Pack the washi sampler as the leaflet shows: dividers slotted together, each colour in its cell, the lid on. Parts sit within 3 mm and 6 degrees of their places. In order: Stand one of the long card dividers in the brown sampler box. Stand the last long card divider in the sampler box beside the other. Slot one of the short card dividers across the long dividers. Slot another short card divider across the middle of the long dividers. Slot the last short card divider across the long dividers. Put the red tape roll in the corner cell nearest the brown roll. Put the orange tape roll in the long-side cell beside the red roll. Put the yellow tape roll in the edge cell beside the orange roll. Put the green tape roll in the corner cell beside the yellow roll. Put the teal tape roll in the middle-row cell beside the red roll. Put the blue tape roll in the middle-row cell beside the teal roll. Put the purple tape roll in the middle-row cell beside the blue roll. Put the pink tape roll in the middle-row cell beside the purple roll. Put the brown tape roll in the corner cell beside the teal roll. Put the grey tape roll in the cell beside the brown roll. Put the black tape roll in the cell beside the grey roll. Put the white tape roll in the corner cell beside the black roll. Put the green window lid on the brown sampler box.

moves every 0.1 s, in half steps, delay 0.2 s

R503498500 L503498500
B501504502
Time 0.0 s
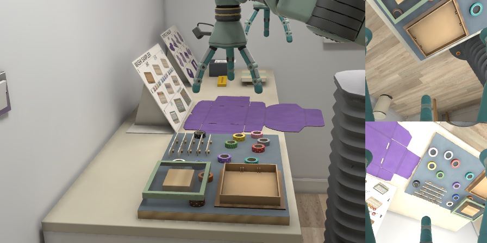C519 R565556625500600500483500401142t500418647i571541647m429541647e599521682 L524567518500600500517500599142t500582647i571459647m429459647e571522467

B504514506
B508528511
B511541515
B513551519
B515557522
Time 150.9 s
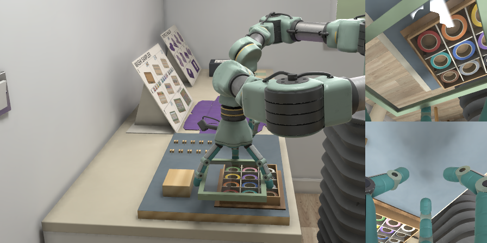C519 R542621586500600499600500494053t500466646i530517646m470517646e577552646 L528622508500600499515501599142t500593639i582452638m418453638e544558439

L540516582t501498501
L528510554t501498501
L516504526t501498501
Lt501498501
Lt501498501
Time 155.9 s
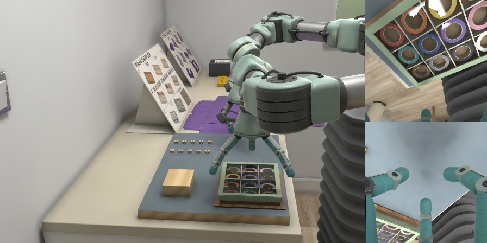C519 R542621587500600500600500494053t500466646i530517646m470517646e578552647 L538618509500600499515501599142t500605631i591448632m409447632e544556439

L492454407
L492454407
L494460417
L496468435
L499478458
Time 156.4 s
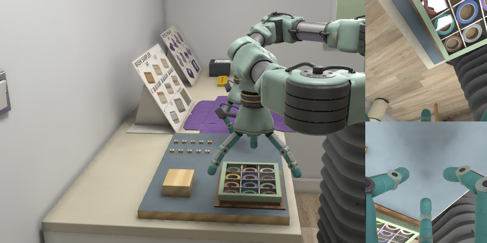C519 R542621587500600500600500494053t500466646i530517646m470517646e578552647 L536608488500600500514500599142t500605631i591448632m409447632e553550420

hold
hold
hold
hold
hold
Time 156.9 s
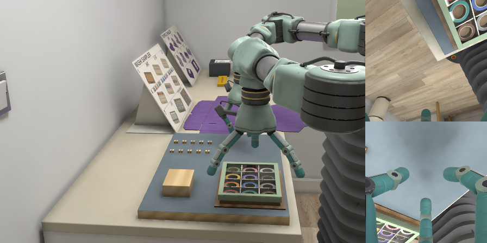C519 R542621587500600500600500494053t500466646i530517646m470517646e578552647 L535606483500600500514500599142t500605631i591448632m409447632e556548415

hold
hold
L501498501
hold
hold
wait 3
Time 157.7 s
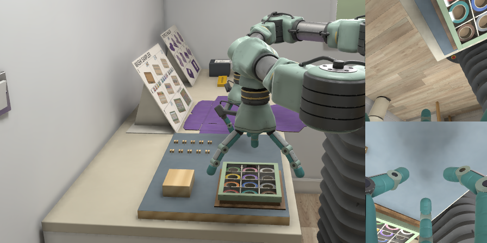C519 R542621587500600500600500494053t500466646i530517646m470517646e578552647 L535606483500600500514500599142t500605631i591448632m409447632e555548416

hold
hold
hold
hold
hold
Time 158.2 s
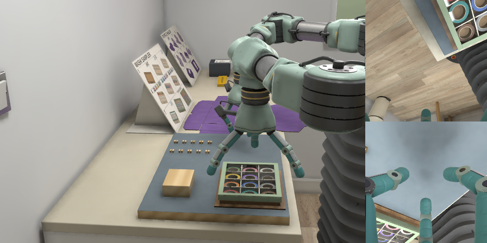C519 R542621587500600500600500494053t500466646i530517646m470517646e578552647 L535606483500600500514500599142t500605631i591448632m409447632e555548416

hold
hold
hold
hold
hold
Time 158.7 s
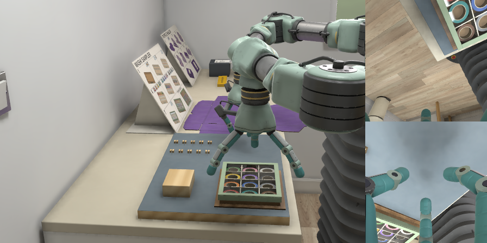C519 R542621587500600500600500494053t500466646i530517646m470517646e578552647 L535606483500600500514500599142t500605631i591448632m409447632e555548416

done
